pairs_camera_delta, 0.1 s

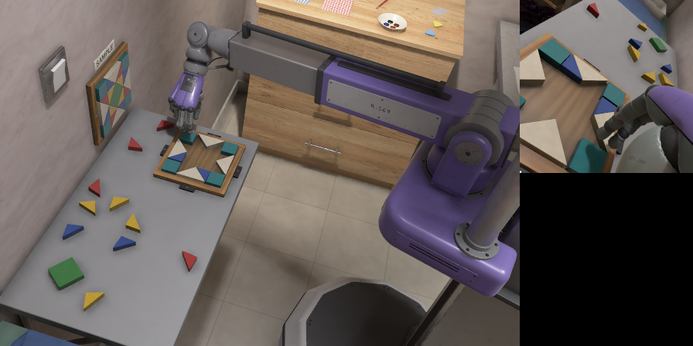R -184 -136 1476, -9 65 75, -33 69 -64, 42, tips 15 19 122, 23 76 123, 6 76 123, -8 31 78, -18 32 70. Base. Camera 1071, 12 -67 -73

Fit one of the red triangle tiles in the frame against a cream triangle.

position x=-46 y=-16 z=+13 rotation rx=-1.0 ry=+0.8 rz=+2.6 grip=-1 thumb thumb_x=+0 thumb_y=+1 thumb_z=+0 index index_x=+0 index_y=+0 index_z=+0 middle middle_x=+0 middle_y=+1 middle_z=+0 ring ring_x=+0 ring_y=+0 ring_z=+0 little little_x=+0 little_y=+0 little_z=+1 | base forward=+0 left=+0 turn_left=+0.0
